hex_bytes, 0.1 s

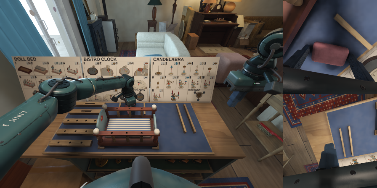R 332 295 286, 0 100 0, -100 0 2, 0. L -73 534 470, 0 100 0, -43 0 90, 92. Base. Head 0 41. Camera 560, 0 66 75, 100 0 0

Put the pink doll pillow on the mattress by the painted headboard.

800800800800800800FFF800800800800800800835800800800800800
